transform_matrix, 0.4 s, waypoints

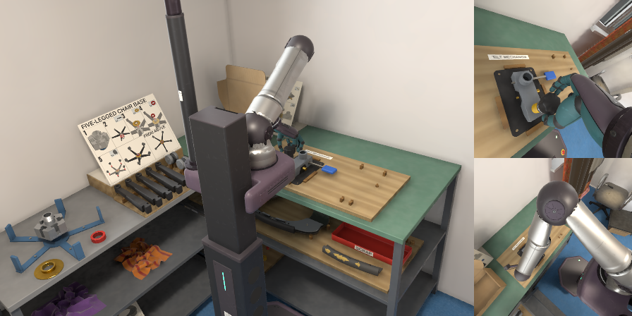R 481 165 934, -1 0 -100, 62 -79 0, 54, tips 15 12 124, 23 82 125, 7 82 126, -10 40 65, -22 39 59. Base. Camera -884 -801 1853, 63 60 -49, 64 -76 -9
matrix: 0.786 0.619 -0.007 0.481 0.619 -0.786 -0.002 0.165 -0.006 -0.002 -1.000 0.934; gripper: 0.054; thumb: 0.015 0.012 0.124; index: 0.023 0.082 0.125; middle: 0.007 0.082 0.126; ring: -0.010 0.040 0.065; little: -0.022 0.039 0.059
base: 0.000 0.000 0.000

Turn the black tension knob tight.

matrix: -0.105 0.994 -0.002 0.479 0.994 0.105 0.000 0.165 0.000 -0.002 -1.000 0.935; gripper: 0.055; middle: 0.007 0.082 0.125; ring: -0.010 0.040 0.066; little: -0.021 0.039 0.059
